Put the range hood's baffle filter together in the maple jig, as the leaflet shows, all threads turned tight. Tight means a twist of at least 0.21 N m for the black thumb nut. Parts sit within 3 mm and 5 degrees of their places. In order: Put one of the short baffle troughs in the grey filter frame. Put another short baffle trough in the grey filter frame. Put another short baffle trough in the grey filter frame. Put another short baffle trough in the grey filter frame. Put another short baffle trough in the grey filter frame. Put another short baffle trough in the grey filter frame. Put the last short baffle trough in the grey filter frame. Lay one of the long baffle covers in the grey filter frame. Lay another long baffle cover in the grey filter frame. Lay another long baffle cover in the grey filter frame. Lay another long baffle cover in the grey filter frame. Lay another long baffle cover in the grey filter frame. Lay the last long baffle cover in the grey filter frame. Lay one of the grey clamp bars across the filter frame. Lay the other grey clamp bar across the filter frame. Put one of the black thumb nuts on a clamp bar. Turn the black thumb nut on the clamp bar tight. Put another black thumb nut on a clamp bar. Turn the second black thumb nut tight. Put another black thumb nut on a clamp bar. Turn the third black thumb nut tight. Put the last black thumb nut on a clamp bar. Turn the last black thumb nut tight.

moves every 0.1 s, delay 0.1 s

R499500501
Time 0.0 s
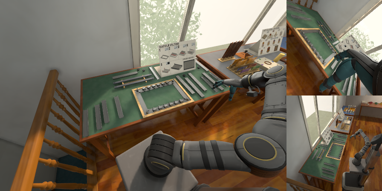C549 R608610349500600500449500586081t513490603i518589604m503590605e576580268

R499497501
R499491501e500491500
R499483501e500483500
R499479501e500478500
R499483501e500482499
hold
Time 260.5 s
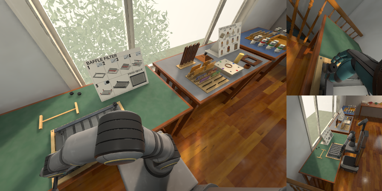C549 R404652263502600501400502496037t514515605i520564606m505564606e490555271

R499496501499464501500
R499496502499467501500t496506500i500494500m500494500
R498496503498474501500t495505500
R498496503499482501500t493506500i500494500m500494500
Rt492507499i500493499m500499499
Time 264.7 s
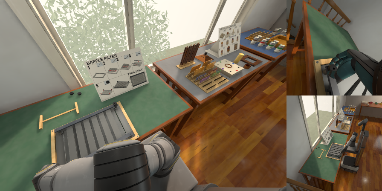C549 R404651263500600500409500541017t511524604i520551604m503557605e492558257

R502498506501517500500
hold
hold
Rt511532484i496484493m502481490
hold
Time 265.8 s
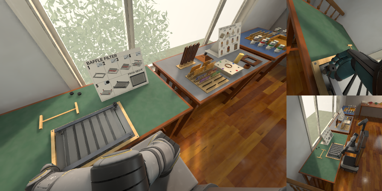C549 R404651263500600500412500548021t512522604i522553605m503558605e492558256

R501500502500466499500t500499500i500502500m500503500
R501500501500464499500t500493499i500508500m500507500
R501499501500463500500t500491500i499510500m501506500
R500498501499464501500t501494500i498508500m502503500
R500497501499464501500t501502500i498499500m502499500e494501560
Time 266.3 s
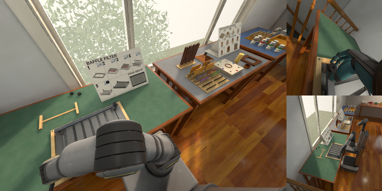C549 R404652263502600501400502509033t512516604i522561605m504564605e490555268

R499496501499469501500t500506500i499495500m501495500
R499496501499476501500t500506500
R499496500499485501500t500504500i500495500m500495500
R500497500499492501500t500504500i500495500m500495500
Ri500495500m500495500
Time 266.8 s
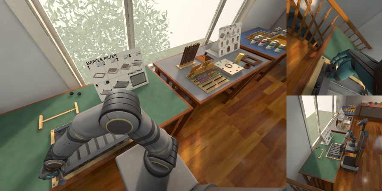C549 R404651263501600501405501470025t513520604i520558605m505559605e488556288

Rt500499500i500495500m500495500
Rt500503499i500499499m500499499
Rt501509498i499497499m500497498
Rt501515496i499495498m500495497
Rt502523493i498490497m500489496
Rt504533486i498484494m499484493
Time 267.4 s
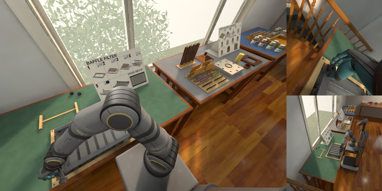C549 R404651263500600500405500468020t513522604i520555605m505556605e488556289

R500500501500507500500t504532485
R500500501500518500500t504533484i497483494m499482492
R500500501500527500500i497484494e506494452
R500499501500532500500
R500498501500531500500
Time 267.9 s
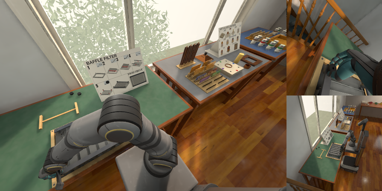C549 R404651263501600500401501485018t510524604i521552605m506556605e489555281

R500498502500522501500t509533485
hold
Rt514533484m498481491
hold
hold
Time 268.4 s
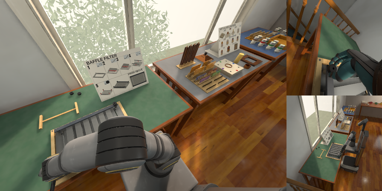C549 R404651263500600500400500508017t506524603i522551604m506556605e491555268

Rt515533484i495486494
R500499503500504500500
R500499503500512500500t516533484m499481491
R500499503500521499500e502505475
R500499502500526500500t518533483i496484493
R500498501501526500500
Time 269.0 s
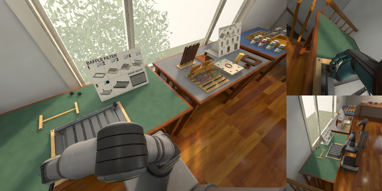C549 R404651263501600500402501520017t506524603i520553605m506556605e492556262

R500498501501518501500
hold
Rt520534483i497482493
R500498501500503500500
hold
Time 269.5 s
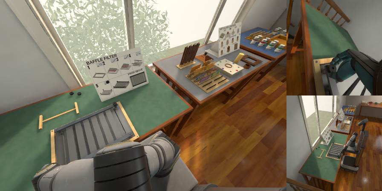C549 R404651263500600500407500537017t505524603i520553605m506556605e492557257

Rt522534482
hold
hold
Rt515531486i498484494m498484493
Rt509513497i499493498m499493498
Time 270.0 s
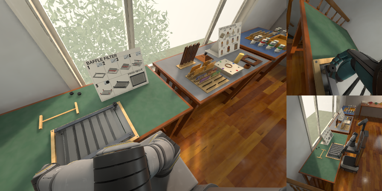C549 R404651263500600500408500538018t506524603i519554605m506555605e492557257

Rt500499500i500501500m501500500
Rt501499500m501501500
Rt501499500i500502500m501502500
Rt502499500i499502500m500502500
Rt502496500i499504500m500504500
Rt506490501i500510500m499509500
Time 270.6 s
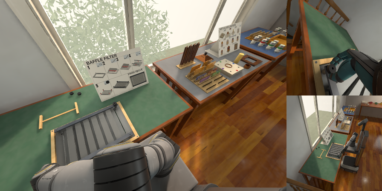C549 R403651263500600500408500539025t505520603i519557605m506559605e492558256

Rt507491501i501508500m499506500
Rt505496501i501504500
Rt503500500
R501498501
R501495501
R501490501
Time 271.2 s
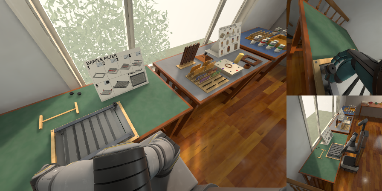C549 R403651263500600501408500539038t512514604i520564605m505565605e492558256

R501485501t500499500i500501500m500501500
R500483501
R500484501
R500488501
hold
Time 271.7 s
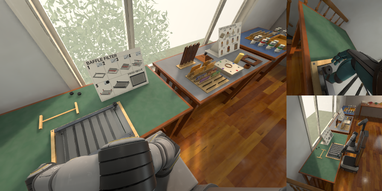C549 R403646263500600500408500539040t512513604i520565605m505566605e494556259

hold
hold
hold
R501498501
R501493501e500493501
R501485501e500485501
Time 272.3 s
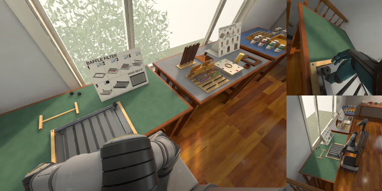C549 R404644263500600501408500539040t512513604i520565605m505566605e495555260

R501476501e500477501
R500468502e502472502
R500466502e502471502
R500468501e501471501
R501470501e500471501
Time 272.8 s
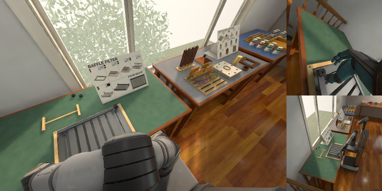C549 R404643263500600501408500539040t512513604i520565605m505566605e496555260

R501471501e500471500
R501471501e500471500
R500475501e498473498
R500482501e497478497
Re497487497
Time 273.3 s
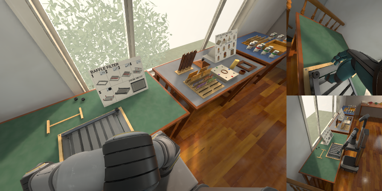C549 R404643263500600500408500539040t512513604i520565605m505566605e496555260

hold
hold
hold
hold
B503503500
B511512500
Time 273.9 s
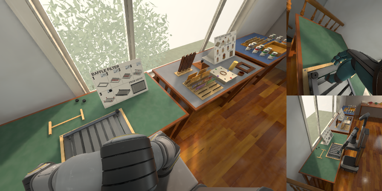C549 R403644263500600501408500539040t512513604i520565605m505566605e494555260

B522524500
B531534500
B537539500
B538540500
B535537500
